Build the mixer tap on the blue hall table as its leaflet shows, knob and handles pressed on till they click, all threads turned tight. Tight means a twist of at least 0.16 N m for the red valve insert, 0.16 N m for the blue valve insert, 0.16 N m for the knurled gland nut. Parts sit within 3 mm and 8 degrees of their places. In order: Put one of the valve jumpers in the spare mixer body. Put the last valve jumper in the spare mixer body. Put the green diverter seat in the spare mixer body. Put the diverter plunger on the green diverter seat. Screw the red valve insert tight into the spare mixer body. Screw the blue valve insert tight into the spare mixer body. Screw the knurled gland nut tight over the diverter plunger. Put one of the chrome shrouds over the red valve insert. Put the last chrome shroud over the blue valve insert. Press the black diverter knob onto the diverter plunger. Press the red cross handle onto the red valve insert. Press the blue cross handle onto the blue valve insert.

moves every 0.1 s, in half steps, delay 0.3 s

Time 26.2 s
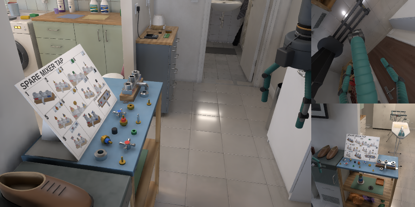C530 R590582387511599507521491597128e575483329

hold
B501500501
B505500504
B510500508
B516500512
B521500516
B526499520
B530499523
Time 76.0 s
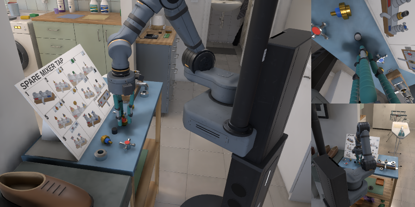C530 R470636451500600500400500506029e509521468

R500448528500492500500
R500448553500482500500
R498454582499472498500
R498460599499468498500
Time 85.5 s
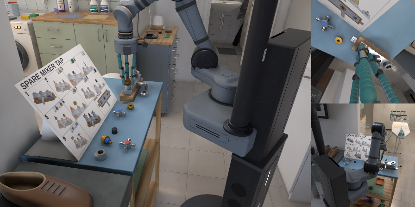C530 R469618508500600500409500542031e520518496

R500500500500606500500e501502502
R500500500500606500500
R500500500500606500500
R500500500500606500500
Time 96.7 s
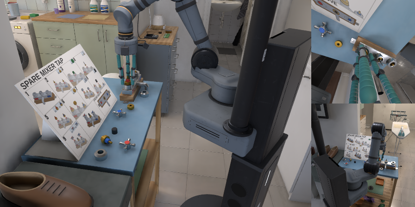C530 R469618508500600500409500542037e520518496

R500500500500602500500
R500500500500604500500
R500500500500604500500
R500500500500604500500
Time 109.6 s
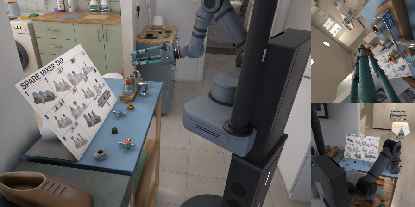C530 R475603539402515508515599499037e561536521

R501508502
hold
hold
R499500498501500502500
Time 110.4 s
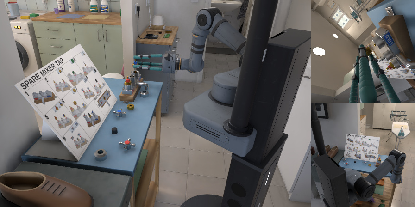C530 R476610545400500508500600500037e559552530

R500502500
R498508501
R498516501503500501500
R500520500
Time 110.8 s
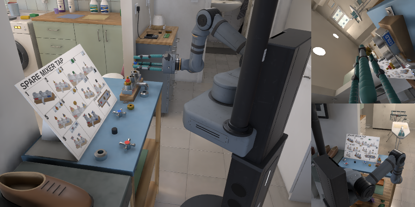C530 R476610545400500508500600500037e559552530

R500520500
R500520500
R500518500
R500512500
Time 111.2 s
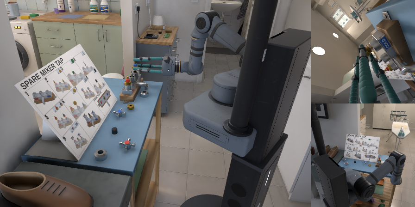C530 R476613546400499508499600501037e558555530

hold
hold
R500500500502500499513
hold
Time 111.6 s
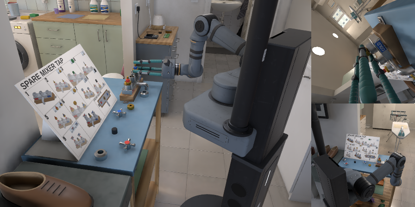C530 R476616545400499508499600501037e557559531

hold
hold
hold
hold
R498500501498500494500
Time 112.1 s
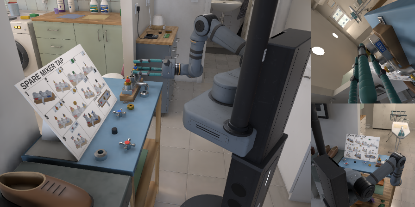C530 R476616545400499508500600502050e557559531

R498498501497500486500
R496494499499500473500
R494490500498500458500
R493490498495500451500
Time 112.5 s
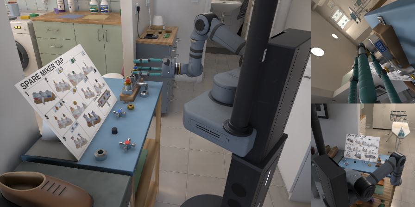C530 R476616546400502508502600501050e557558531

R493494498495500446500
R496496499495500444500
R497498499494502443500
R498500501496502448500
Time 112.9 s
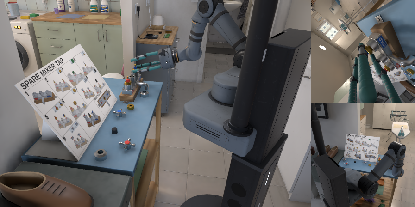C530 R475614545405532507532595498050e558538527

R497500503499502458500
R499500503500500464500
R499500503498500467500
R496502501498500467500
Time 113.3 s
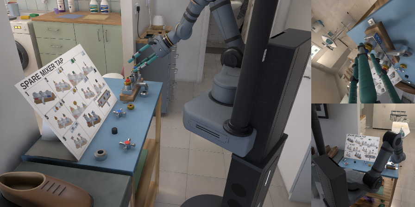C530 R474614545426567505567574495050e557519516

R496506501498500467500
R500508500498500465500
R502508499498500458500e425498481
R504510499497500452500e412504485
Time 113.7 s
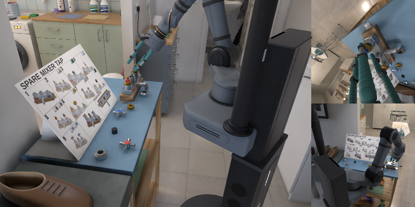C530 R473613545442581504581558494050e552516512

R504514499498500448500
R509516501497502446500
R510512503497502452500
R507510502498500467500
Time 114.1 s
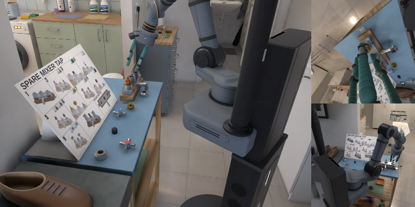C530 R473615545468595502594532493050e538516509

R505506502499500479500
R506502500500500487500
R504502501
hold
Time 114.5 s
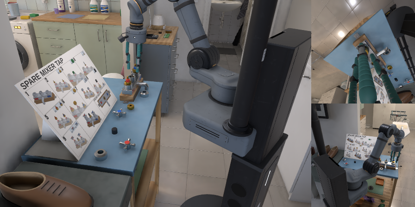C530 R474617545496600500600504492050e522521511

R500502500
hold
hold
R500504500
R498506501500500500474
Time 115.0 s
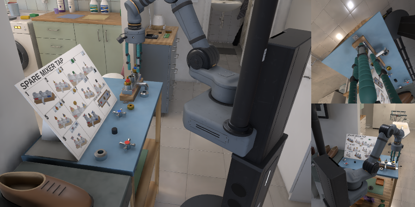C530 R475617546500600500600500492050e519522512

hold
hold
hold
hold
hold
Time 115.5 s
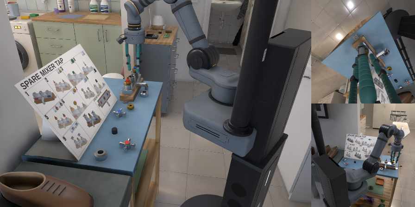C530 R475618546500600500600500492044e518522512

hold
hold
R500500500500506500490
R500500500500540500500
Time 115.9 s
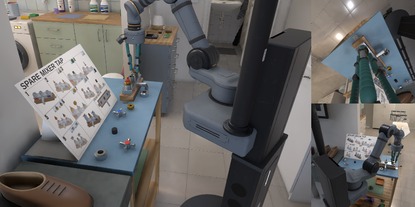C530 R475618545500600500600500492031e518522512

R500500500500578500500
R500500500500594500500
R500500500500596500500
R500500500500598500500
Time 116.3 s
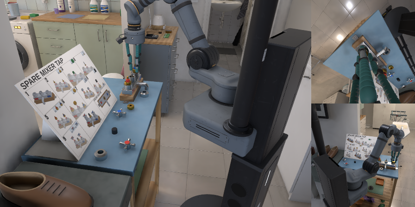C530 R475618545500600500598500480030e518522512

R500500500500598500500
R500500500500598500500
R500500500500598500500
R500500500500598500500
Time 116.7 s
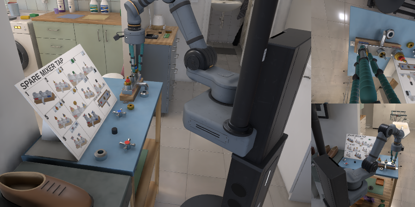C530 R475618545500600500561500421030e517522510

R500500500500598500500
R500500500500596500500
R500500500500590500510
R500500500500560500507
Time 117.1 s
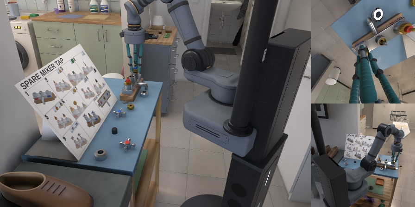C530 R475618545500600500493500400030e515522508

R500500500500526500500
hold
hold
hold
